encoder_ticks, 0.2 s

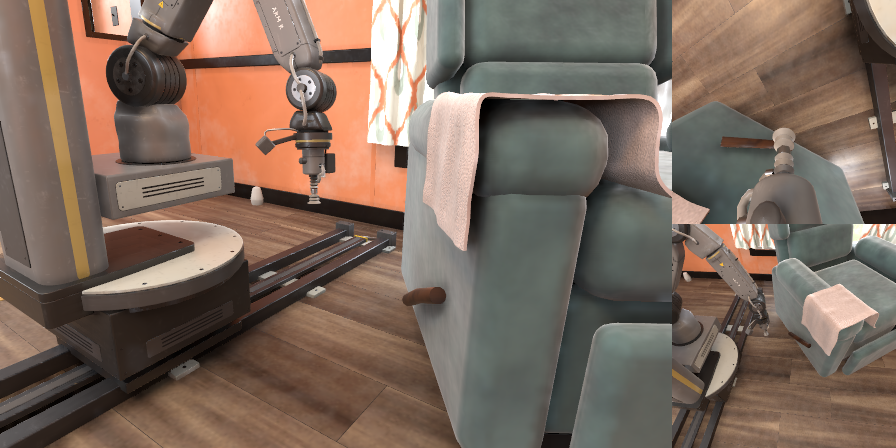R joints 68 29 -10 126 -2 22 -63, 126 -380 383, -8 -8 -99, 21 97 -10, 40. Torso joints 16. Base. Camera -471 -842 571, 79 55 -29, 57 -82 1
2825,2374,1934,3486,2027,2293,1333,40,16,0,0,2048

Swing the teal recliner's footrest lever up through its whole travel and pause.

2761,2381,1864,3487,2119,2293,1545,40,16,0,0,2048
